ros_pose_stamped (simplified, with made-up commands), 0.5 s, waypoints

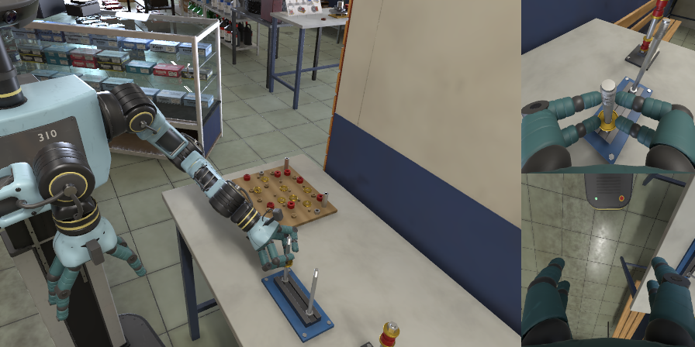R 412 -8 292, 0 0 -100, 0 100 0, 112, tips 19 -66 131, 19 66 131, -19 66 131, -19 -66 131. L 483 407 112, 77 33 -55, 39 -92 0, 12, tips 19 14 109, 19 -14 109, -19 -17 111, -19 17 110. Base. Camera 883 -94 802, -60 57 -57, 67 74 3
right_pose: {position: {x: 0.4117, y: -0.0084, z: 0.2923}, orientation: {x: 0.000, y: -1.000, z: 0.001, w: 0.001}}
right_gripper: {position: 0.1117}
right_thumb: {thumb_x: 0.0186, thumb_y: -0.0658, thumb_z: 0.1312}
right_index: {index_x: 0.0186, index_y: 0.0657, index_z: 0.1312}
right_middle: {middle_x: -0.0186, middle_y: 0.0657, middle_z: 0.1312}
right_ring: {ring_x: -0.0186, ring_y: -0.0657, ring_z: 0.1312}
left_pose: {position: {x: 0.4835, y: 0.4075, z: 0.1116}, orientation: {x: -0.863, y: -0.175, z: -0.464, w: 0.095}}
left_gripper: {position: 0.0118}
left_thumb: {thumb_x: 0.0186, thumb_y: 0.0141, thumb_z: 0.1089}
left_index: {index_x: 0.0186, index_y: -0.0139, index_z: 0.1086}
left_middle: {middle_x: -0.0186, middle_y: -0.0166, middle_z: 0.1105}
left_ring: {ring_x: -0.0186, ring_y: 0.0167, ring_z: 0.1103}
base: {forward: 0.0000, left: 0.0000, turn_left: 0.000}

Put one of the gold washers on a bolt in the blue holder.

right_pose: {position: {x: 0.4117, y: -0.0082, z: 0.2922}, orientation: {x: 0.000, y: -1.000, z: 0.001, w: 0.001}}
left_pose: {position: {x: 0.4828, y: 0.4065, z: 0.0533}, orientation: {x: -0.862, y: -0.171, z: -0.468, w: 0.093}}
left_gripper: {position: 0.0121}
left_thumb: {thumb_x: 0.0186, thumb_y: 0.0143, thumb_z: 0.1090}
left_index: {index_x: 0.0186, index_y: -0.0141, index_z: 0.1087}
left_middle: {middle_x: -0.0186, middle_y: -0.0096, middle_z: 0.1054}
left_ring: {ring_x: -0.0186, ring_y: 0.0087, ring_z: 0.1054}
